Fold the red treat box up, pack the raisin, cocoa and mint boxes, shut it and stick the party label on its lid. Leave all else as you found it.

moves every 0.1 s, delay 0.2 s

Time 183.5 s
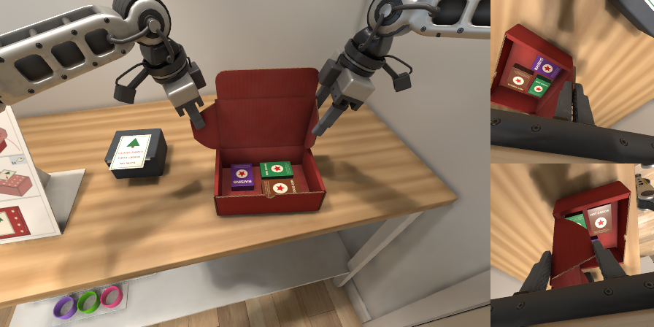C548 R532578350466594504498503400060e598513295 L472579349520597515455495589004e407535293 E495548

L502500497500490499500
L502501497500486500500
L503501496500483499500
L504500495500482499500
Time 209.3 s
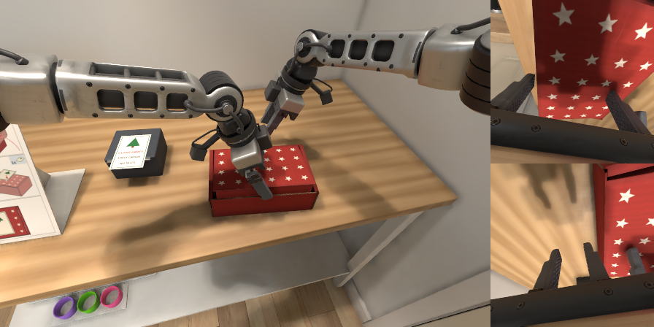C548 R510597370462592503509507401035e570528310 L506600332537593506490497600108e423530300 E495548

R529489492501501504500 L501508495
R527493487500501505500 L501507496
R527495485501502506500e534495482 L501506496498500500500
R527496484501502506503e534497479
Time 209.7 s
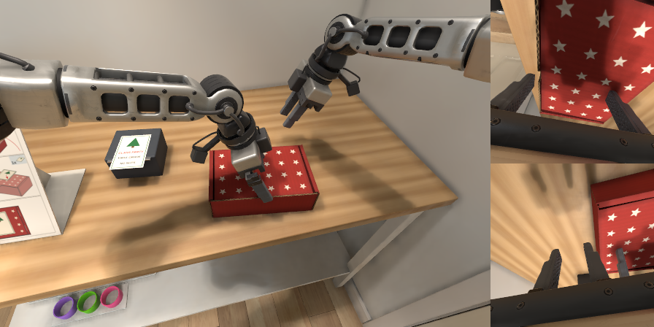C548 R524590368458591505507509401035e586525304 L507602332537593504491500600108e423532300 E495548

R526497483501502506500
R525497484501502506500
R521498487501501505500
R515498491500501504500
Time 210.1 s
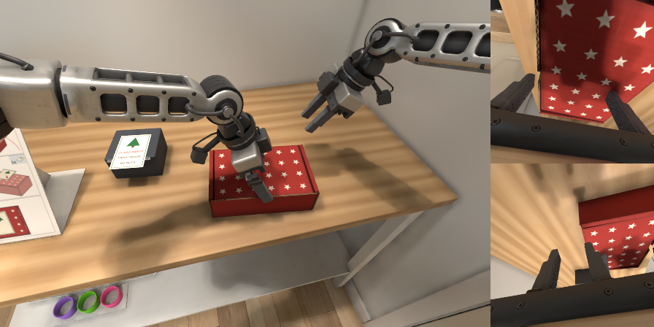C548 R534588362451587508504511401038e597524297 L507602332537593504490499600108e423531300 E495548

R507499495
hold
R500501500500500500500
R500501501
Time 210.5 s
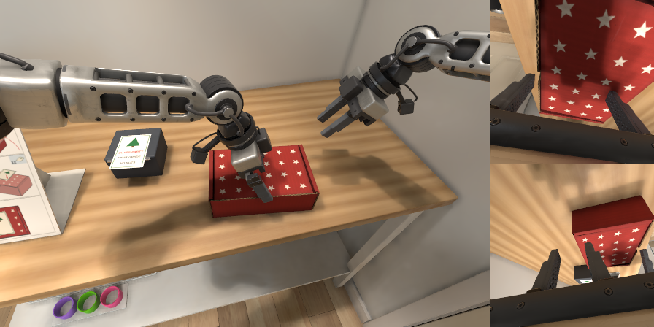C548 R541587357447584509501512401038e604525291 L507602332537593505490499600108e423531300 E495548

L500504495
L499493495
L495481495498500501487
L482471496503499502500
L468470494507498504479
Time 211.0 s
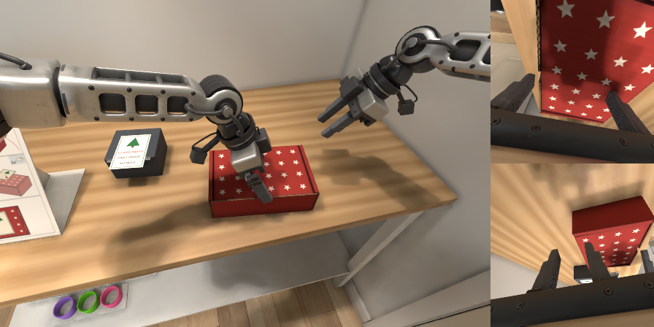C548 R541587357446584509501512401038e604525291 L506601331537593503491500600108e423531299 E495548

L458475493510497505500
L453482493511497506485e462474480
L451487493512497507500e465478478
L450490492512497507486e465484475
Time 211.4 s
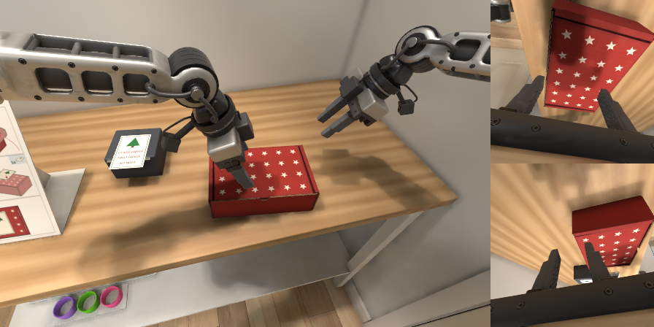C548 R541587357446584509501512401038e604525291 L494589328532594513488490599082e411520295 E495548

L450492492511496507500e465489473
L450493494511496507487e466493471
L449494495511497507500e467498468
L448497496511497508495e470500467
